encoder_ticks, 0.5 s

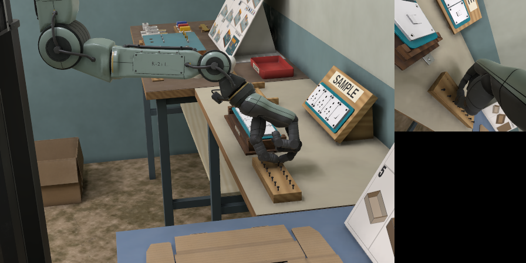R joints 0 -5 92 -16 -45 -15, 560 -53 28, 10 -43 -90, 97 23 0, 0, tips 22 48 129, 25 66 131, 8 52 87, -14 49 77. Torso joints 794. Base. Camera 528 -1388 619, -10 93 -36, 99 9 -4
2049,1992,3090,1861,1538,1875,0,22,48,129,25,66,131,8,52,87,-14,49,77,794,0,0,2048

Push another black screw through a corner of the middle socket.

1967,1979,3162,1810,1456,1953,0,22,50,128,25,64,130,8,52,85,-14,49,76,794,0,0,2048
